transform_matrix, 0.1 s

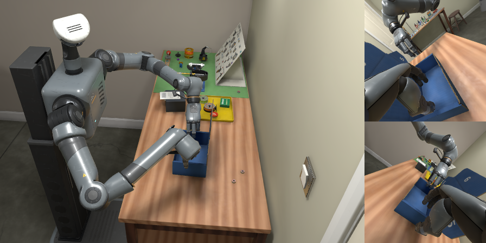R 515 -128 936, 2 13 -99, 8 99 14, 49, tips 17 14 124, 27 80 125, 6 79 125, -13 40 66. L 523 87 912, 5 -3 -100, -8 100 -3, 51, tips 16 -13 123, 27 -81 125, 6 -81 124, -13 -40 66. Base. Camera 522 -1127 1893, -3 80 -61, 100 5 3
right matrix: -0.996 0.081 0.024 0.515 0.084 0.987 0.134 -0.128 -0.013 0.136 -0.991 0.936; gripper: 0.049; thumb: 0.017 0.014 0.124; index: 0.027 0.080 0.125; middle: 0.006 0.079 0.125; ring: -0.013 0.040 0.066
left matrix: -0.995 -0.084 0.047 0.523 -0.085 0.996 -0.028 0.087 -0.044 -0.032 -0.998 0.912; gripper: 0.051; thumb: 0.016 -0.013 0.123; index: 0.027 -0.081 0.125; middle: 0.006 -0.081 0.124; ring: -0.013 -0.040 0.066
base: 0.000 0.000 0.000

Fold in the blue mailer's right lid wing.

right matrix: -0.978 0.197 0.065 0.530 0.207 0.950 0.234 -0.171 -0.015 0.242 -0.970 0.937; middle: 0.006 0.080 0.125
left matrix: -0.969 -0.228 0.098 0.525 -0.231 0.973 -0.015 0.056 -0.092 -0.037 -0.995 0.903; index: 0.027 -0.080 0.125; ring: -0.013 -0.040 0.067
